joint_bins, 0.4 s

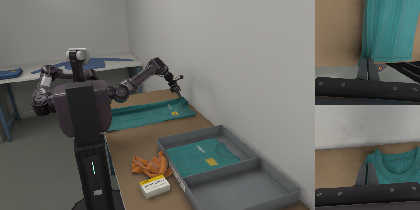R joints -32 120 -4 69 -62 10 -5, 404 -739 869, -3 -45 -89, -100 -2 5, 4. L joints 112 -2 -110 84 -60 44 -84, 389 -124 871, -33 -17 -93, -94 -3 34, 3. Torso joints 599. Base. Camera -1374 -62 1645, 88 -24 -40, -28 -96 -5

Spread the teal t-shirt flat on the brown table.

76 143 151 101 138 146 137 4 122 119 114 107 133 131 115 7 128 128 128 128
